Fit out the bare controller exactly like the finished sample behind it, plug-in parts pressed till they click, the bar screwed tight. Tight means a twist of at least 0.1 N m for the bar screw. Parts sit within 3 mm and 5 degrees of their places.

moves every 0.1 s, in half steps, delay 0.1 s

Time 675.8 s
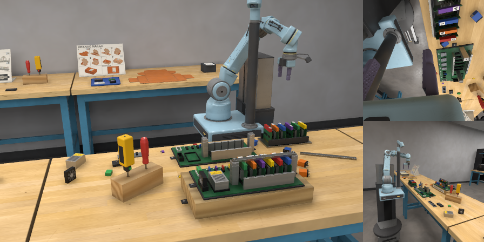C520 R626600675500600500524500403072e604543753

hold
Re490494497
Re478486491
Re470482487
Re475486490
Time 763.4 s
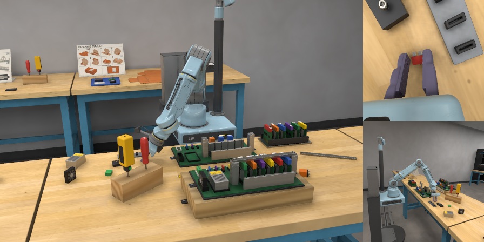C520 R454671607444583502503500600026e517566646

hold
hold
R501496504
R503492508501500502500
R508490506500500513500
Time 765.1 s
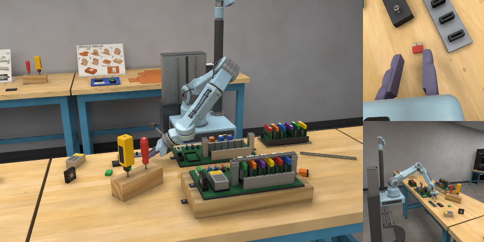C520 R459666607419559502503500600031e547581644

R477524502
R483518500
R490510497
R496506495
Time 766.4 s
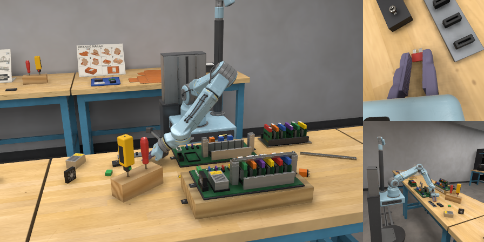C520 R455671607419559503504500600018e544585640

hold
hold
R506482504500498494500
R516460509499498485500
R531446517500496475500e463400551
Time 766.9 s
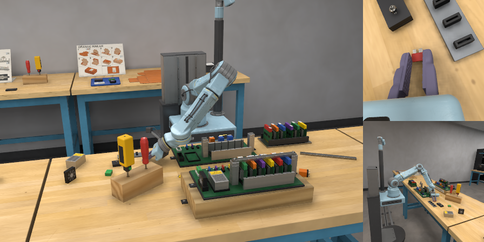C520 R455671607419559503504500600018e544583641

R543448521500494464500e445386566
R553450526500494458500e421382578
R561462529501494449500e404392584
R571478533502492444500e397412581
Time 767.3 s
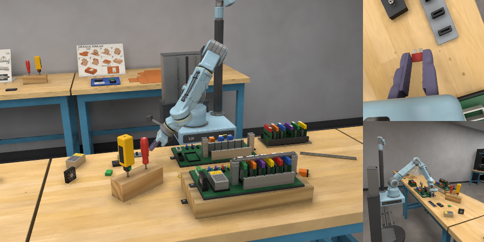C520 R465658611437578500499500600018e532559655

R576490535502490440500e396432572
R578498536504490439500
R578502534506490439500
R580502536506490439500
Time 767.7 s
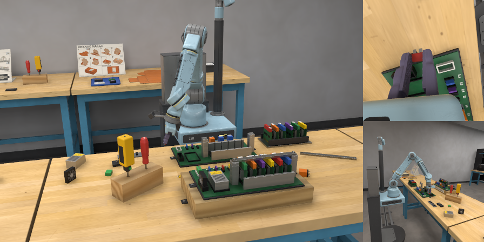C520 R481655619474597498492500600018e512544670

R582502539507492436500
R583504539509490435500
R582508539510490437500
R578512536511492439500
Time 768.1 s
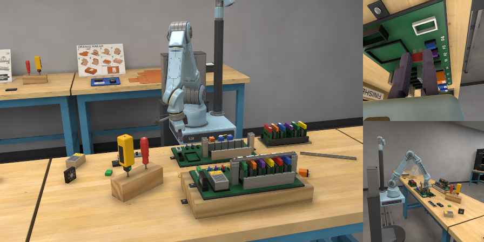C520 R498655627519598504484500599018e495542676

R566516532511492445500
R551522525509494459500
R531530515505496477500e467532471
R511530507503500490500e483524476
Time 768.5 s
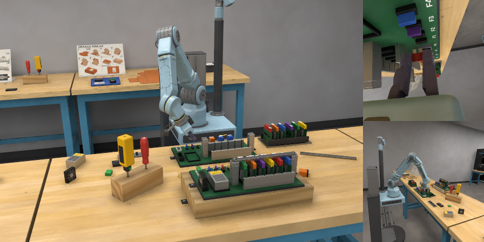C520 R512658634554584512477500597018e481548673

R503518503
hold
hold
hold
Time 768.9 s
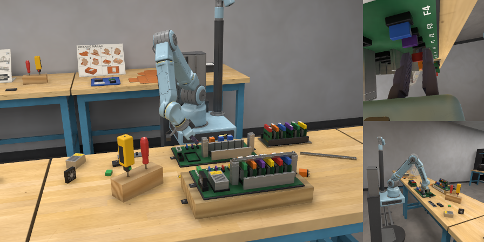C520 R514662635557581514477500597018e479551670

R499504498498498501500
R499506496
R499506496
R499506498
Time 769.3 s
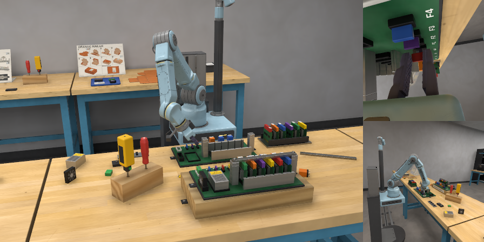C520 R514663634557581513476500597018e479552669

R500506500
R500506500
R501508502
R500508500
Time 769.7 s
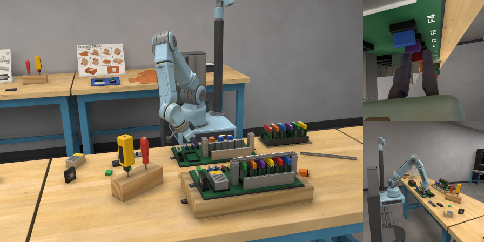C520 R514664634557581513477501597018e478553668

R500510500
R500510500
R500512500
R500514500
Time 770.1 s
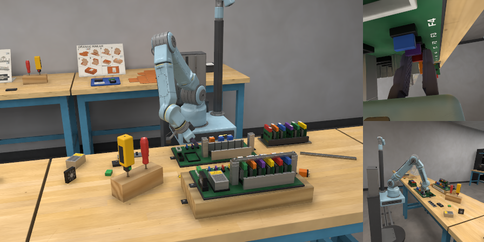C520 R514665634557581513477501597018e477553668

R500516500
R500516500
hold
hold
R500506500
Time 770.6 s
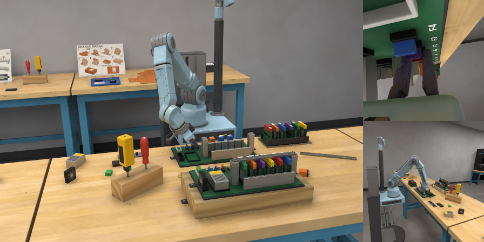C520 R514666634558581513477501597018e476554667

R500502500
hold
hold
R498502501500500500513
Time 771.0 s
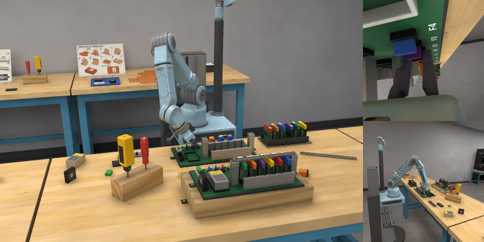C520 R514666634557581513477501597018e477554667

hold
hold
hold
R501498502
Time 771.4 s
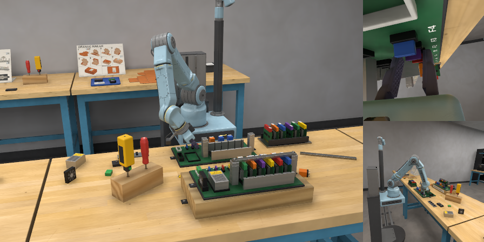C520 R514666634557581513477501597031e477554667

R498494505
R496488506
R494482502
R494474489501504502500
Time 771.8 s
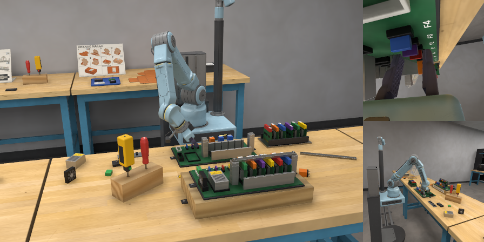C520 R513664635557581513477501597031e477553669

R493462473500510506500
R490462453499516509500
R486468437500518511500
R481480420500518511500
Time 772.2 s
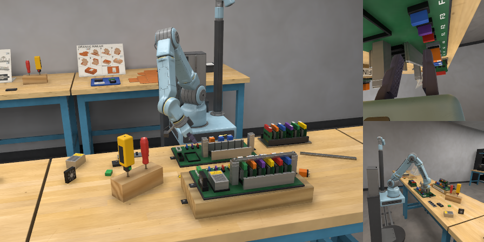C520 R511657627554584508486500599031e481549672

R480490407500518511500
R480498401500518511500
R480500399498518511500
R477502398498520513500
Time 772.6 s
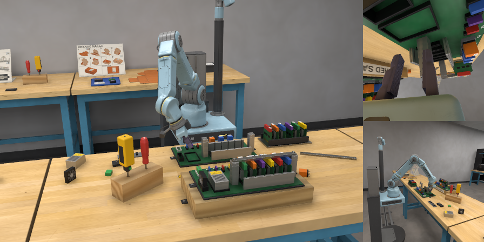C520 R507655610548588502497499600031e485552666

R477502398500520513500e526536448
R478506400500518511500
R478508402501518510500
R479516410502520512500
